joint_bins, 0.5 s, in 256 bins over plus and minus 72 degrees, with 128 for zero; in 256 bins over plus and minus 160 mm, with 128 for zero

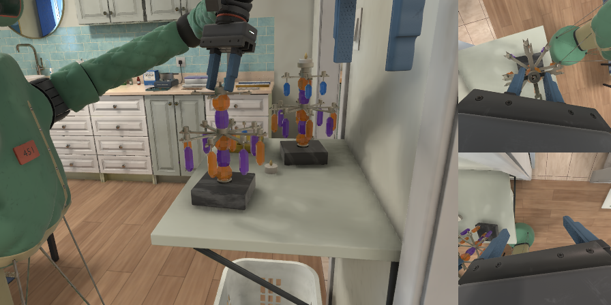R joints -24 133 33 93 128 -89 24, 731 -447 325, 0 0 -100, 0 -100 0, 110. L joints 113 25 -87 105 -51 84 -52, 596 -99 258, -24 -24 -94, -72 69 0, 38. Torso joints 475. Base. Camera 552 -799 345, 8 94 -32, 99 -9 -4

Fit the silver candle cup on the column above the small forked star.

128 128 128 128 128 128 128 255 132 129 127 125 131 131 132 88 128 128 128 128
